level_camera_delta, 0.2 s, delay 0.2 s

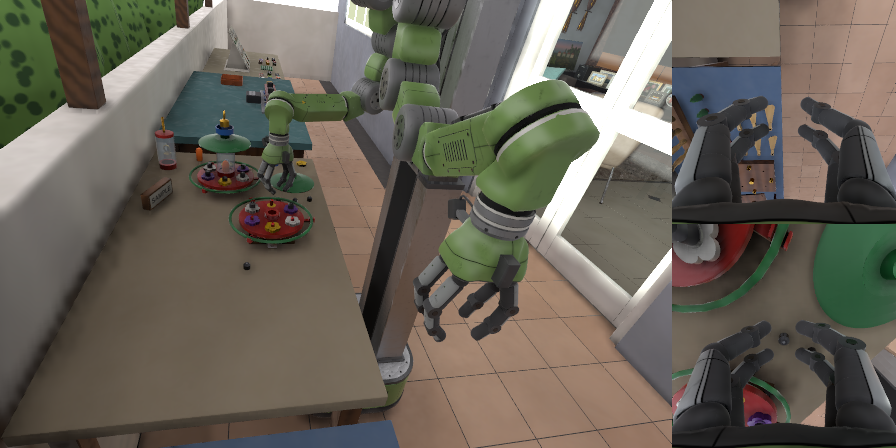R -117 563 1051, 0 100 0, 78 0 63, 26, tips 19 -21 146, 18 21 146, -18 21 146, -18 -21 146. L 200 341 331, 0 100 0, 99 0 15, 36, tips 18 26 146, 18 -26 146, -18 -26 146, -18 26 146. Base. Camera 611, 7 54 84, 99 -13 0

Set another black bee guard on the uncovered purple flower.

R499529501500500500499t500500500i500500500m500500500r500501500 L500500500500500500501t500500500i500500500m500500500r500500500 B500500500
